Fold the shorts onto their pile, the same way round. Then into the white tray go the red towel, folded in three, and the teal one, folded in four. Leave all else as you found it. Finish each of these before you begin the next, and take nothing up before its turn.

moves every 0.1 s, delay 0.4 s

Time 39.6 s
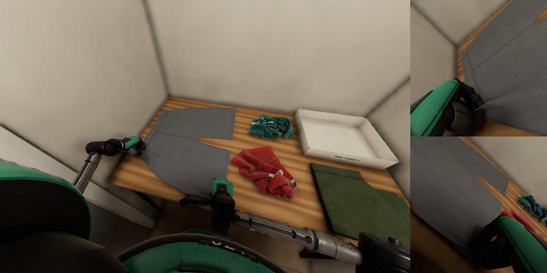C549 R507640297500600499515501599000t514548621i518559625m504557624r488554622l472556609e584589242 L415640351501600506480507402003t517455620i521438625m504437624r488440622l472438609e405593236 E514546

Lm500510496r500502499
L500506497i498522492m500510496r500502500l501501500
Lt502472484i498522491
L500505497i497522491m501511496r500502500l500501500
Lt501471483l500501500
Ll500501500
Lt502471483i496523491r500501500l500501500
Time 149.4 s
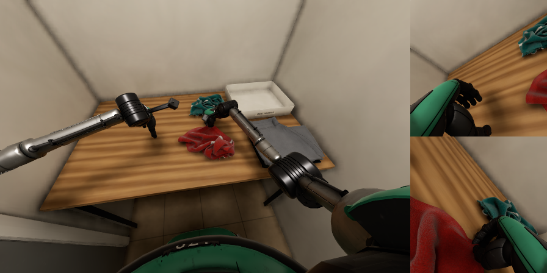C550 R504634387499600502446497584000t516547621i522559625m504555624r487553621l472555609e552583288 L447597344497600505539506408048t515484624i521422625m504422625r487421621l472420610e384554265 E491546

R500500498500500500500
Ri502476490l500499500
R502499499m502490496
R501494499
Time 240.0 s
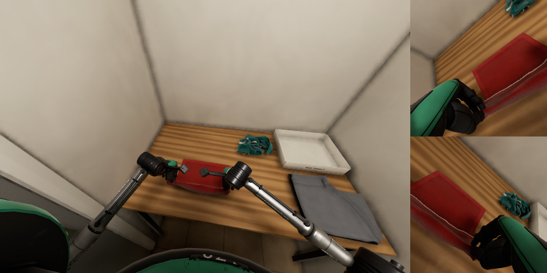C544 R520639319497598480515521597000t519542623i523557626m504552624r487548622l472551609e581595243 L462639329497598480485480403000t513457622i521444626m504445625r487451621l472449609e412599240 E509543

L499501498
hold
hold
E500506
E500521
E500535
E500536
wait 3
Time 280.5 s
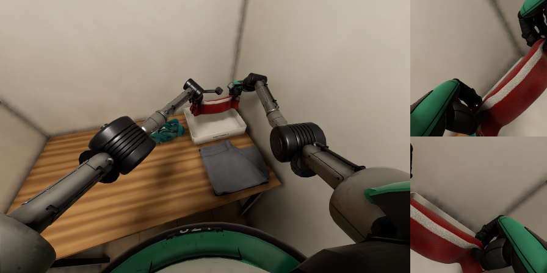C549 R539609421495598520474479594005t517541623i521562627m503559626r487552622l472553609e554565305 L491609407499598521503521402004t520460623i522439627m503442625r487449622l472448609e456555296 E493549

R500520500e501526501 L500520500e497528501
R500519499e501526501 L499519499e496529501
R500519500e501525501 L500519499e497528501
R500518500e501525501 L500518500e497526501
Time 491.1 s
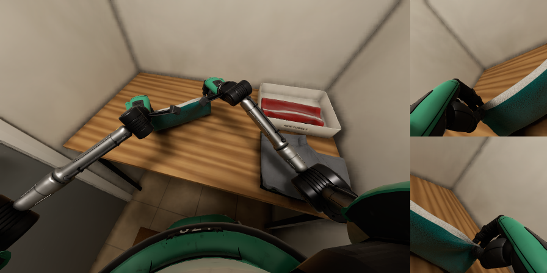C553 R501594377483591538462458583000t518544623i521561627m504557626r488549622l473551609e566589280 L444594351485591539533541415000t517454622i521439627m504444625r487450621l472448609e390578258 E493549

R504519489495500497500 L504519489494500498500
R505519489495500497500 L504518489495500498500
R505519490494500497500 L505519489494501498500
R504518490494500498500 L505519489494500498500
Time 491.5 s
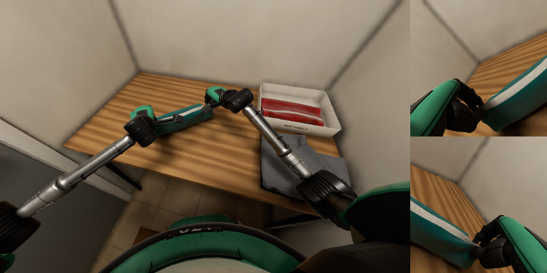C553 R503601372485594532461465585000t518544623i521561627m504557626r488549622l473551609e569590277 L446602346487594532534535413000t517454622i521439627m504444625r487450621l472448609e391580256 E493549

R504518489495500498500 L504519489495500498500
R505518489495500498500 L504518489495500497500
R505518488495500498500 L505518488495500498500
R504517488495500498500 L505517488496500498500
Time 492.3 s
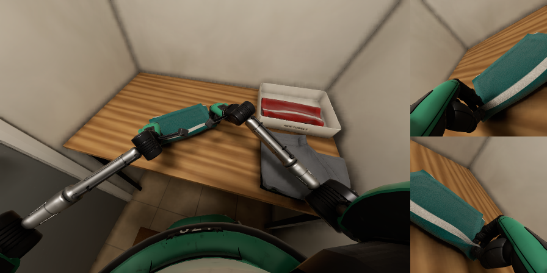C553 R508616361492598518459480589000t518544623i521561627m504556626r488549622l473551609e574591270 L451616334493598517536519408000t517455622i521440627m504444625r487450621l472448609e392583252 E493549

R500505498 L500506498499500500500t504467480
hold
hold
hold
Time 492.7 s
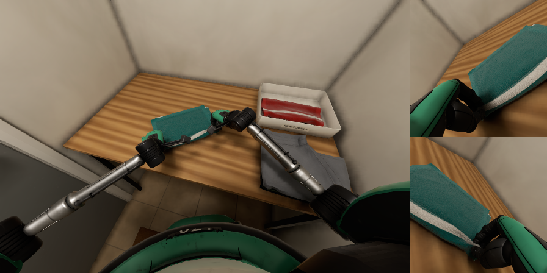C553 R511621356494599514459485590000t518544623i521560627m504556626r488549622l473551609e576592267 L453621330495599513536514408000t517455622i520440627m504445625r487450621l472448609e393585249 E493549

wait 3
R499502501
hold
hold
R499503501i498472487
Rt501526486i498477491m501491495r500502500l500502500
R499502500t498508497i499489496m500497498r500506500l499506500
R500502500499501500500t497494501i501496498m500501499r500508500l500506500
R500502500498501500500t497488501i503500498m501506499r500508499l500508500
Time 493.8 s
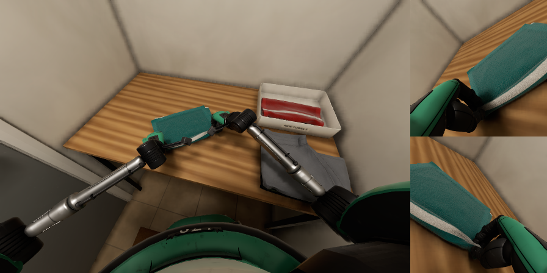C553 R511622355494599513458486590000t518544623i521560627m504556626r488549622l473551609e576592267 L454622329495599513536514408000t517455622i520440627m504445625r487450621l472448609e393585249 E493549

R499502500498501499500t495492501i501496498m501502500r500504500l500504500
R499502500498501499500t496489500i500503499m501506500r500507500l500508500
R499501500497501499500t499496500i500503500m500503500l500505500
R499500500497501499500t501494500i500508500m500507500r500508500l500509500
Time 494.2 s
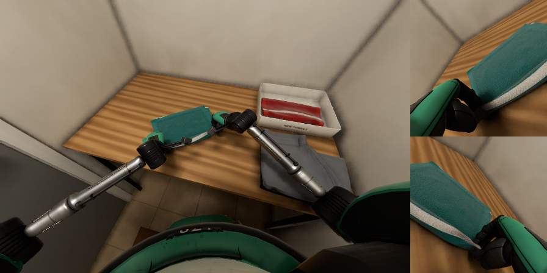C553 R511622354494599512459487590005t518539624i521561626m503557625r488556622l472557609e576592267 L454622329495599513536514408000t517455622i520440627m504445625r487450621l472448609e393585249 E493549

R499499499496501498500t501499500i500504500m500503500r500504500l500504500
R499497499496502498500t501494500i500507500m500507500r500507500l500507500
R499495500495502498500t500498500i500503500m500502500r500503500l500502500
R499494501495502498500t500494500i500506500m500505500r500505500l500505500
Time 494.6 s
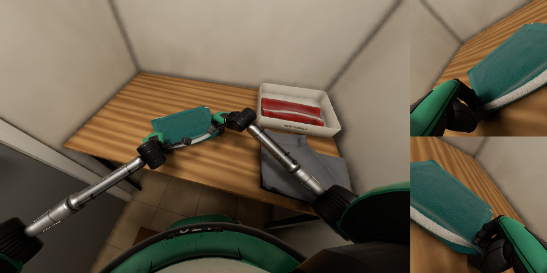C553 R512622354496600509460490591019t514529624i521562625m504563625r488563621l472565609e576592267 L454622329495599513536514408000t517455622i520440627m504445625r487450621l472448609e393585249 E493549

R498494501495502498500t500497500i500503500m500502500l500503500
R498494502496501498500t500496500i500504500m500504500r500504500l500504500
R498493502496501498500t500497500l500503500
R498493502496501499500m500502500r500502500
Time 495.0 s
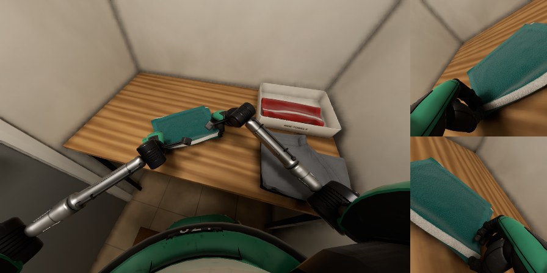C553 R512619353499600502462497593029t515525624i521569625m504569625r488570621l472571609e574591270 L454622329495599513536514408000t517455622i520440627m504445625r487450621l472448609e393585249 E493549

R498494503497501499500
R498496503
R498497502499500499500
R498499502
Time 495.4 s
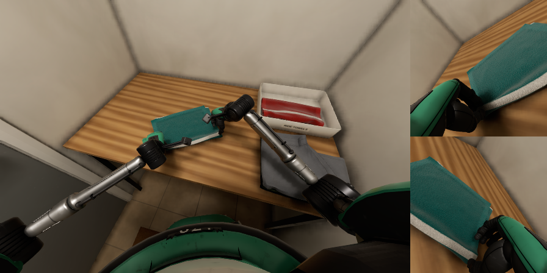C553 R512615352501600497464504593038t515520624i521573625m504573625r488574621l472576609e572590274 L454622329495599513536514408000t517455622i520440627m504445625r487450621l472448609e393585249 E493549

hold
hold
R499503501t500501500i500501500r500499500l500499500
R499505500499501500500t500502500i500499500m500498500r500498500l500498500
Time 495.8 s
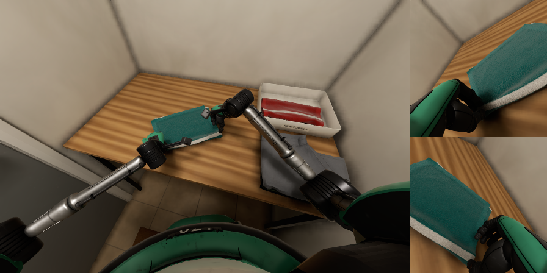C553 R511613353503600494464506593039t515520624i521574625m504574625r488575621l472576609e571589276 L454622329495599513536514408000t517455622i520440627m504445625r487450621l472448609e393585249 E493549

R500507499t501504500m500499500
R500508498498500500500t501511498i499495499m500498499r500497500l500497500
R500509498t500502500i500497500m500498500
R500510498t500505499i500498500r500498500l500498500
R499511499499500500500t499497501i500501501
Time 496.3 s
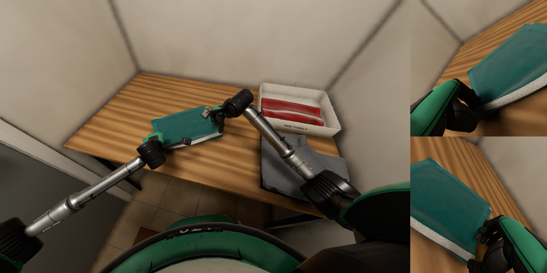C553 R511614353503600494465507593038t515521624i521574625m504573625r488574621l472575609e571589277 L454622329495599513536514408000t517455622i520440627m504445625r487450621l472448609e393585249 E493549

R499510500t500501500i500500501r500499500
R499511501t501509498i500495499m500498499
R499511502t500500501i500499500m499500500
R498510502t499495501m500499500
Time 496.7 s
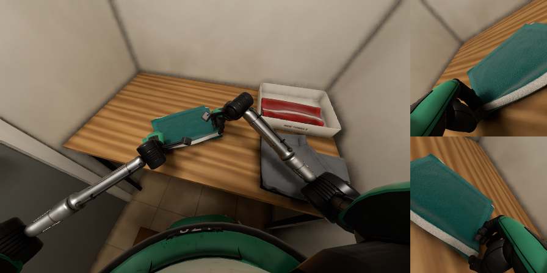C553 R512617351503600492465508593029t515527624i521570625m504571625r488571621l472573609e571590275 L454622329495599513536514408000t517455622i520440627m504445625r487450621l472448609e393585249 E493549

R498509502i500502501m500500501
R498508502
R498506502t500499500
hold
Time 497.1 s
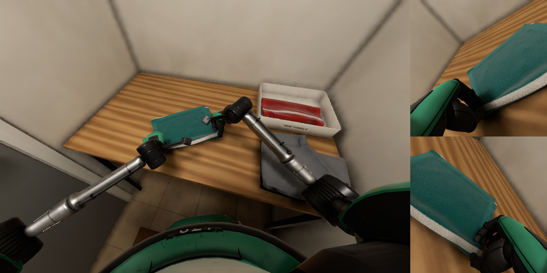C553 R512620351503600492465509593022t516531623i521568625m504570625r488570621l472572609e571591274 L454622329495599513536514408000t517455622i520440627m504445625r487450621l472448609e393585249 E493549

hold
hold
hold
R499504501
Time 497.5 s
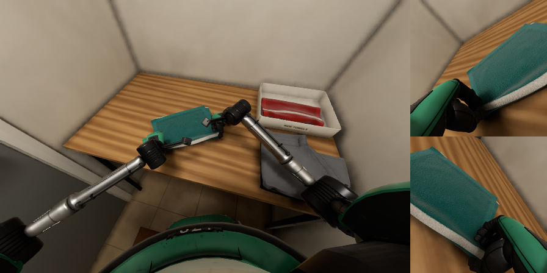C553 R512623351503600492465509593030t515524624i521570626m504570625r488570621l472572609e571591273 L454622329495599513536514408000t517455622i520440627m504445625r487450621l472448609e393585249 E493549

R499505501
R499505501
R499505502
R499505502
R499505501
R499505501
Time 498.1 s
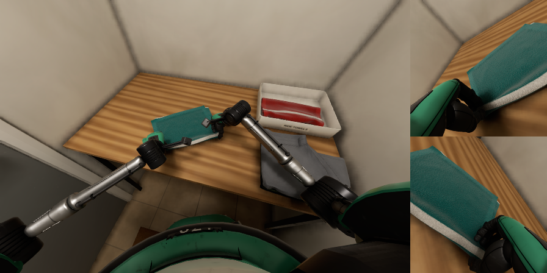C553 R512623351503600492465509593030t515524624i521570626m504570625r488570621l472572609e571591273 L454622329495599513536514408000t517455622i520440627m504445625r487450621l472448609e393585249 E493549

R499505501
hold
R499505501
hold
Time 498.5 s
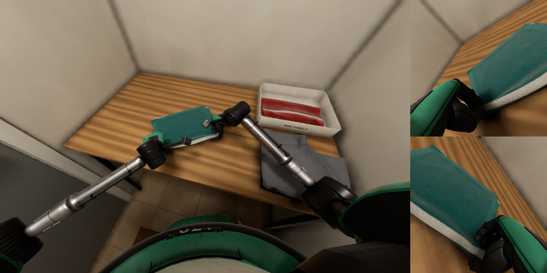C553 R512624351502600492465508593030t515524624i521570626m504569625r488570621l472572609e571591273 L454622329495599513536514408000t517455622i520440627m504445625r487450621l472448609e393585249 E493549

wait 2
Ri500500499
R499505500
Rm499501500
hold
R499505501i500500501
Ri500501501m500501501r500498500l500498500
Rt501506499i500499500m501500500r500496500l500495500
Rt500501500i500499500m500499501r500499500l500499500
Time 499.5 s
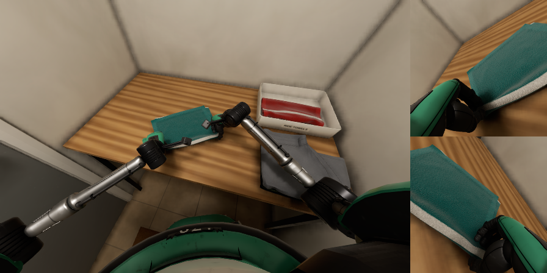C553 R512625351502600492465508593030t515524624i521569625m503569625r488570621l472572609e571591272 L454622329495599513536514408000t517455622i520440627m504445625r487450621l472448609e393585249 E493549

Rt501505499i500498500r500496500l500496500
R499505500t501514496i500492498m500497499
Rt502525492i500487497m500494498
Rt503526489i499485495m501492497r500498500l500498500
R499505501t502517493i499489497m500494499r500498500l500498500
Rt501510496i499491498r500497500l500497500
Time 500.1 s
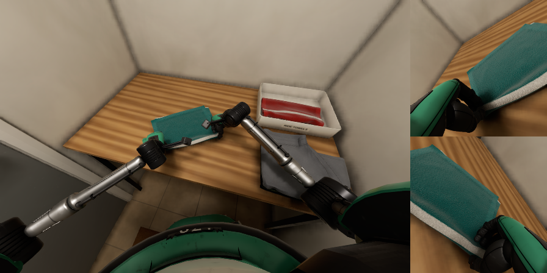C553 R512625351502600492465508593026t515527624i521568625m504568625r488567621l472569609e571591273 L454622329495599513536514408000t517455622i520440627m504445625r487450621l472448609e393585249 E493549

Rt500506498i500493498m500497500
R499505501t500503500i500494499m500498501r500497500l500497500
Rt500499501i500496500m500499501
Rt499499501i500497500r500498500l500498500
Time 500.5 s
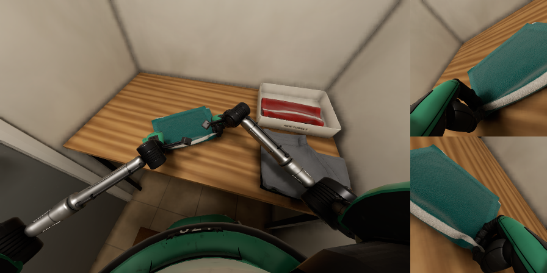C553 R512625351502600492465508593003t517543620i520561624m504562623r488563621l472565609e571592272 L454622329495599513536514408000t517455622i520440627m504445625r487450621l472448609e393585249 E493549

Rt499499501i500498500r500498500l501498500
Rt499498501i500499500r500498500
Rt499497501m500500501l500498500
Ri501500500r500499500
Rt500498501i500501500
Rt500498501r500499500
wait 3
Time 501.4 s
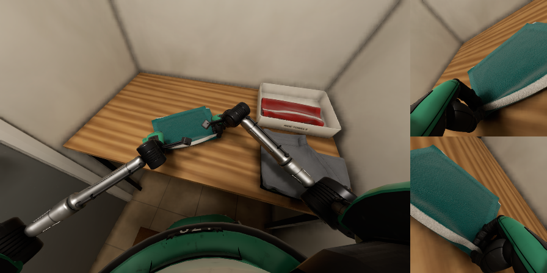C553 R512625351502600492465508593010t515535624i521560624m504561624r488557621l472559609e571591273 L454622329495599513536514408000t517455622i520440627m504445625r487450621l472448609e393585249 E493549

hold
Rt500499500i500501501r500503500l500502500
Rt500501500i500502501m500502501r500502500
Rt500506499i501500500m500500501r500501500l501500500
Rt501510497i500498499m500499500r500499500l500499500
R499505500t500508498
Rt501509497i500496499m500498500r500499500l500499500
Rt501512495i500493498m500497499r500499500
Rt502520491i500489496m500495498
Rt502521490i499488496m500494498
Rt504530483i499483493m501492497
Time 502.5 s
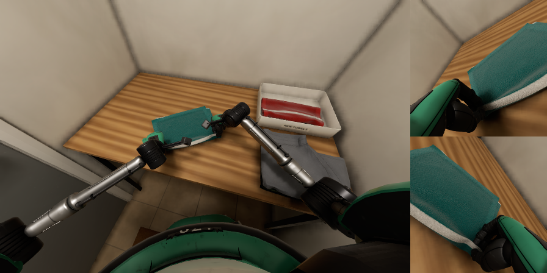C553 R512625351502600492465508593004t516541623i521560624m504560624r488557621l472559609e571591272 L454622329495599513536514408000t517455622i520440627m504445625r487450621l472448609e393585249 E493549

R499505500t504531482i499482493m501491497
Rt504532481i499481492
Rm500490496r500499500l500499500
R499506500t504532481i499480492
hold
Rr500499500
R499505500l500499500
hold
Rt502533481
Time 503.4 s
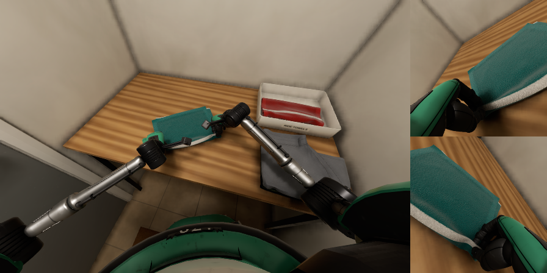C553 R512625351502600492465508593001t517543622i523559625m504559624r488556621l473558609e571592272 L454622329495599513536514408000t517455622i520440627m504445625r487450621l472448609e393585249 E493549

hold
Rm501490496
Rr500499500
Ri495480491
Rt502533480l500499500
hold
Ri497479491
R499503501 L499501502e506502508
R499499502501500500500 L498498503499500500500e506502509
R498493504504500501500 L497493504498500499500
R497487505506500502500 L497489504498500499500
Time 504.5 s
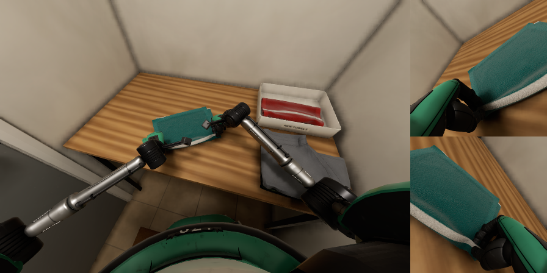C553 R512625351502600492465508593000t517543622i522559625m504558624r488554621l472556609e571592272 L454622329495599513536514408000t517455622i520440627m504445625r487450621l472448609e393585249 E493549

R496481506507499503500 L497485506498500499500
R496477508507499503500 L497483507498499499500
R496476510507499503500 L495482509
R495476511507499502500 L495481510499500500500
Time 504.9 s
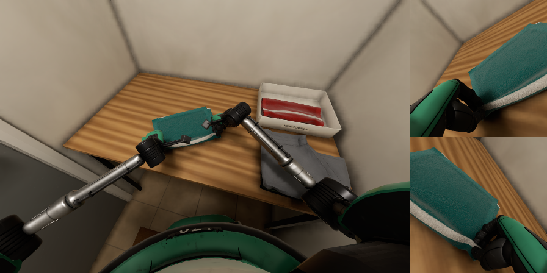C553 R512623351502600495464505593000t517544622i521559625m504558624r488554621l472556609e572591272 L453620329495599512536513408000t517455622i520440627m504445625r487450621l472448609e392584250 E493549

R494477512506500502500 L494480511
R493477513505500503500m500489496 L494479511501500501500
R493478514505500503500 L494479512503500501500
R493478515505500502500 L493479514504500501500e507495518
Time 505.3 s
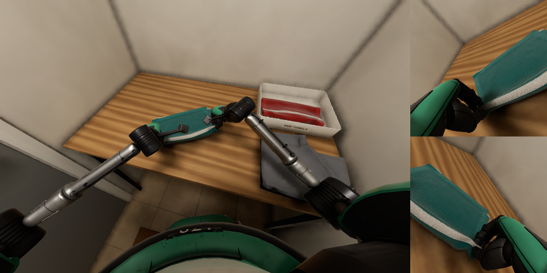C553 R510613355498600506463494593000t517544622i521560625m504559624r488554621l472556609e573591272 L452612332496599510537511408000t517455622i520440627m504445625r487450621l472448609e393583253 E493549

R493479516504500501500 L492479515504500502500
R492479517504499502500i499478490 L492479516504500502500i499528487
R491480518504499502500r500499500 L492479517505500502500
R492480519504500502500 L491480517506500502500
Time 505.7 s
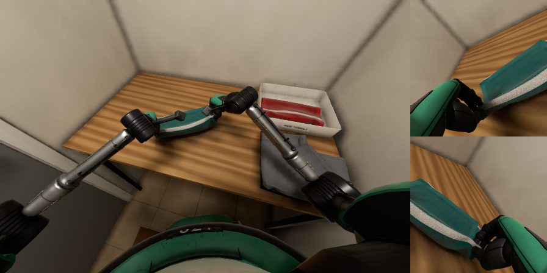C553 R508602360494599515463484592000t517544622i521560625m503558625r488554621l472556609e571589276 L451602336495599512537513408000t517455622i520440627m504445625r487450621l472448609e393581257 E493549

R492480519503500502500 L491480517506500502500
R491481518503500501500 L491481517505500502500
R491482519504500501500t503533480 L491482518504500502500r500501500
R490483519504500502500 L491483518504500502500
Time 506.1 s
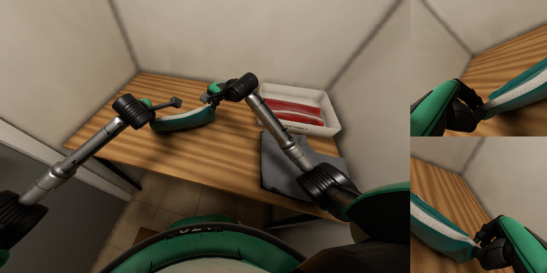C553 R505592367492597521462478590000t517544622i522560625m503558625r488554621l472556609e568587282 L448592343492598519536520409000t517455622i521440627m504445625r487450621l472448609e393578262 E493549

R491484520504499502500 L491483518504500501500
R490484520504499502500 L490483518504500501500
R489484521503500502500 L490484519503500501500
R489484521503500502500 L490485519503500501500e507490517
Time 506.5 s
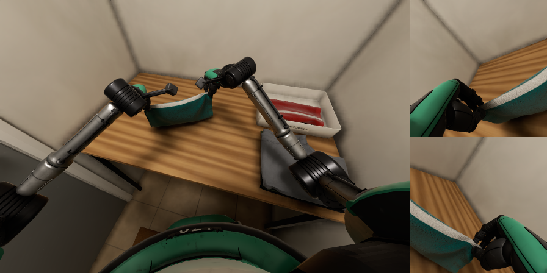C553 R502583374490596526463472589000t517544622i522560625m503558625r488553621l472556609e564583288 L444583350489596526536528411000t518455622i521440627m504444625r487450621l472448609e393575266 E493549

R489484522504499502500 L490486520504501501500
R490485522504499501500 L489486520504501501500
R489486522503500501500 L489486521503500501500
R489486523503500502500 L489486521503500502500
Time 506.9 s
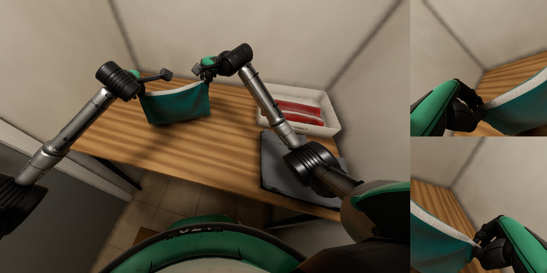C553 R498575383487594531463467587000t517544622i522560625m503558625r488553621l472556609e559579294 L441574358487594531535534413000t518455622i521440627m504444626r487451621l472448609e393573269 E493549

R488488523503500502500 L490488521503500501500
R490490521503500501500 L490490519503500501500
R491492517502499501500 L492493515
R493494513 L493495511501501501500
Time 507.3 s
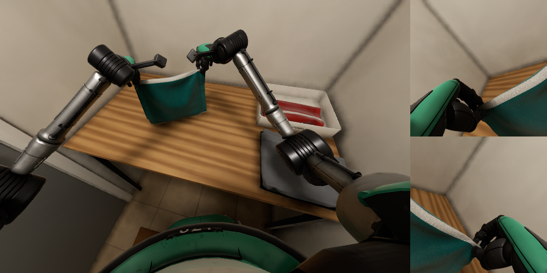C553 R494568391485592535463462584000t517544622i522560625m503558625r488553621l472556609e554574299 L437567367486592536534539414000t518454622i522440627m504444626r487451621l472448609e393569273 E493549

R495497509501500501500 L496498508
L497500504501500500500
hold
hold
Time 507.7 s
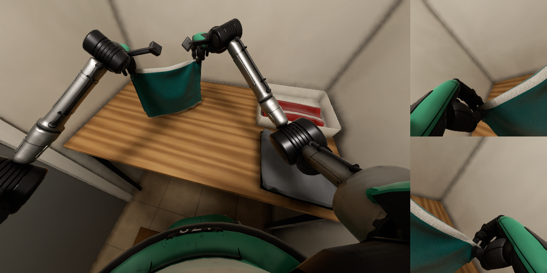C553 R491563399483591538462458583000t517544622i522560625m503558625r488553621l472556609e549569303 L433562374484590540533543416000t518454622i522440627m504444626r487451621l472448609e394566276 E493549

hold
hold
hold
hold
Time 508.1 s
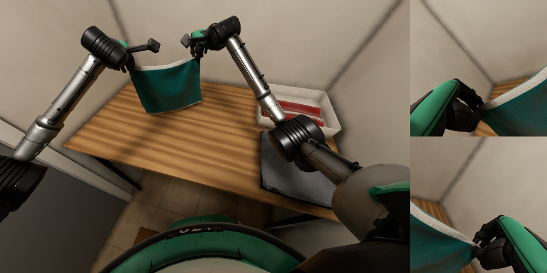C553 R490562401482590539463457582000t517544622i522560625m503558625r488553621l472556609e548567304 L433561376484590541533544416000t518454622i522440627m504444626r487451621l472448609e394566277 E493549

hold
hold
hold
hold
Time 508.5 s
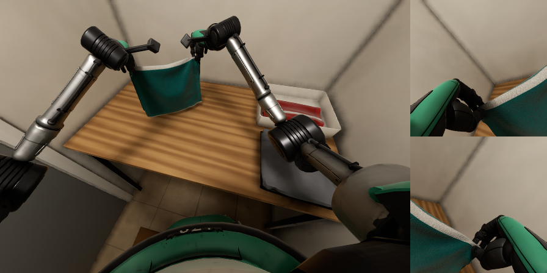C553 R490562401482590539463457582000t517544622i522560625m503559625r488553621l472556609e548567304 L433561376484590541533544416000t518454622i522440627m504444626r487451621l472448609e394566277 E493549

hold
hold
hold
hold
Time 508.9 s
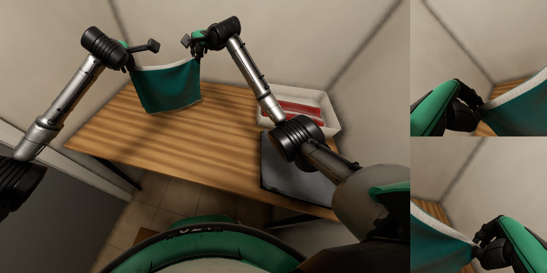C553 R490562401482590539463457582000t517544622i522560625m503559625r488553621l472556609e548568304 L433561376484590541533544416000t518454622i522440627m504444626r487451621l472448609e394566277 E493549

hold
hold
hold
hold
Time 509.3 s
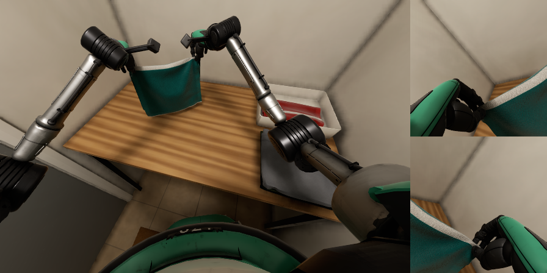C553 R490562401482590539463457582000t517544622i522560625m503559625r488553621l472556609e548568304 L433561376484590541533544416000t518454622i522440627m504444626r487451621l472448609e394566277 E493549

hold
hold
hold
hold
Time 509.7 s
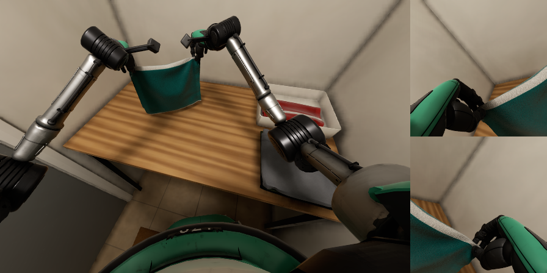C553 R490562401482590539463457582000t517544622i522560625m503558625r488553621l472556609e548568304 L433561376484590541533544416000t518454622i522440627m504444626r487451621l472448609e394566277 E493549

hold
hold
hold
hold
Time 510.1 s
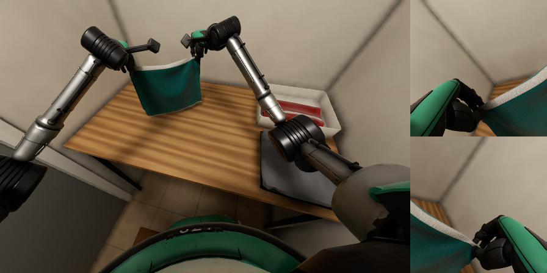C553 R490562401482590539463457582000t517544622i522560625m503559625r488553621l472556609e548568304 L433561376484590541533544416000t518454622i522440627m504444626r487451621l472448609e394566277 E493549

hold
hold
hold
hold
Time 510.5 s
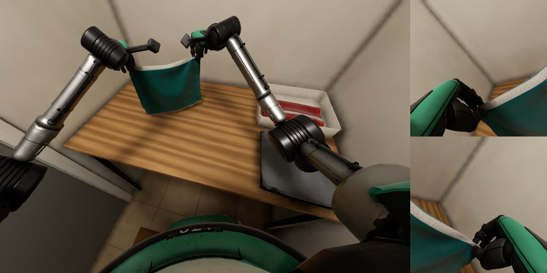C553 R490562401482590539463457582000t517544622i522560625m503559625r488553621l472556609e548568304 L433561376484590541533544416000t518454622i522440627m504444626r487451621l472448609e394566277 E493549

hold
hold
hold
hold
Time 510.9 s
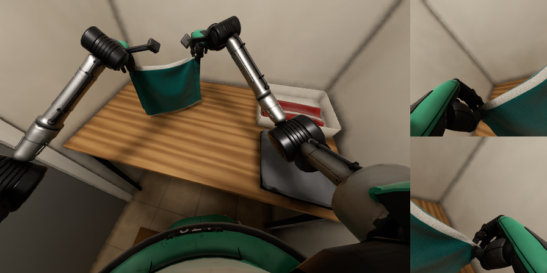C553 R490562401482590539463457582000t517544622i522560625m503559625r488553621l472556609e548568304 L433561376484590541533544416000t518454622i522440627m504444626r487451621l472448609e394566277 E493549

hold
hold
hold
hold
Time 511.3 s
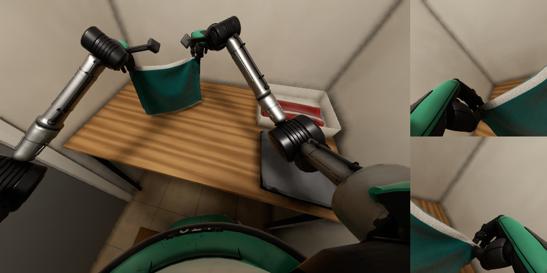C553 R490562401482590539463457582000t517544622i522560625m503559625r488553621l472556609e548568304 L433561376484590541533544416000t518454622i522440627m504444626r487451621l472448609e394566277 E493549

hold
hold
hold
hold
hold
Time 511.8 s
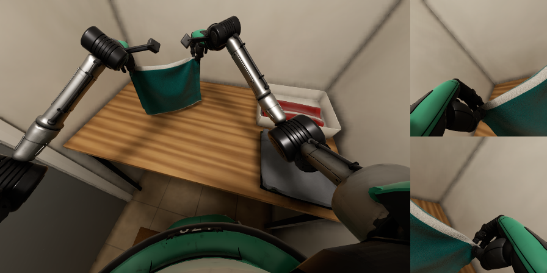C553 R490562401482590539463457582000t517544622i522560625m503559625r488553621l472556609e548568304 L433561376484590541533544416000t518454622i522440627m504444626r487451621l472448609e394566277 E493549

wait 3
R498505505 L498506502
R497508507501500501500 L497510503501500500500
R497512508502499501500 L496514504502499501500
R497515509503499501500 L496517503502499501500
R498517507502499501500 L497519502502499500500
R499518503501499501500 L499520500501499500500
R502518497501499501500 L501519494e503505500
